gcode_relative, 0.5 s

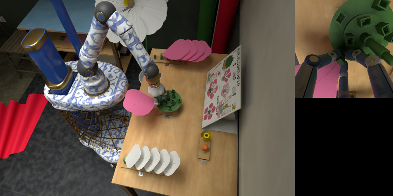R 441 -25 882, 9 1 -100, 87 -49 7, 13, tips 0 -16 149, 10 6 147, -14 7 147. Base. Camera 635 -702 1933, -21 53 -82, 97 21 -11

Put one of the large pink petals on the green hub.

G91 G1 X0.0 Y0.0 Z0.0 A0.0 B0.0 C0.0 S33.9
M100 (thumb) 0.0 -17.4 0.1
M100 (middle) -19.6 19.1 4.2
